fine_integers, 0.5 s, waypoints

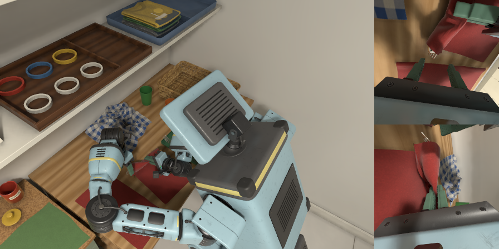R 495 67 843, 90 2 -43, 43 -1 90, 7. L 523 183 874, -20 0 -98, -98 0 20, 57. Base. Camera 11 573 1867, 33 -58 -74, -83 -56 7
49468,6676,84282,15293,15367,9851,679,52304,18270,87365,21169,-21103,-2121,5738,0,0,0

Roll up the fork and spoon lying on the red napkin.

51492,6566,84477,14716,16174,10324,596,52305,18268,87364,21170,-21101,-2123,5738,0,0,0
